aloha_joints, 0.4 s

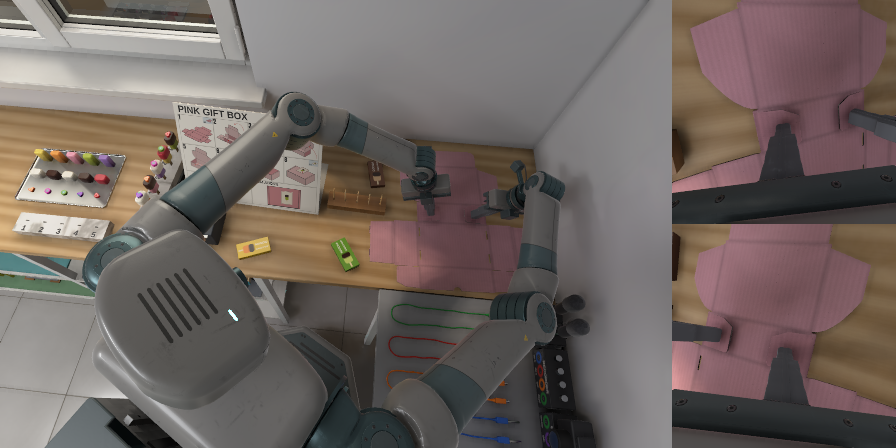R joints 64 23 -56 47 77 -83 -18, 779 -217 23, 1 36 -93, 56 -77 -30, 0. L joints 88 2 -119 67 99 -45 95, 713 -97 22, 16 -26 -95, 50 -81 31, 0. Torso joints 731. Base. Camera 107 -161 1056, 35 24 -90, 57 -82 0
[1.543, 0.033, -2.077, 1.162, 1.728, -0.783, 1.659, 0.00, 1.123, 0.400, -0.977, 0.821, 1.351, -1.451, -0.317, 0.00, 0.731, 0.000, 0.000, 0.000]

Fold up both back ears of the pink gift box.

[1.660, 0.033, -2.097, 1.216, 1.850, -1.022, 1.647, 0.00, 1.193, 0.460, -1.036, 0.955, 1.214, -1.460, -0.184, 0.00, 0.730, 0.000, 0.000, 0.000]
